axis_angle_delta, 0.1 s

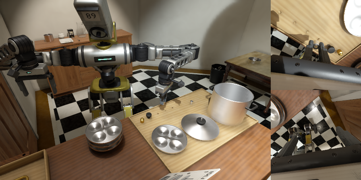R 340 -280 258, 0 0 -100, 0 -100 0, 110. L 292 301 99, 0 1 -100, 71 -70 0, 17. Base. Camera 968 60 638, -83 11 -55, 14 99 -2

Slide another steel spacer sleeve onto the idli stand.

right position: 0.0 0.0 0.0; rotation: 0.93 0.36 0.02 0.1
left position: 2.2 -4.6 1.6; rotation: -0.93 -0.30 0.20 0.3; gripper: 0.0
base: 0.0 0.0 0.0
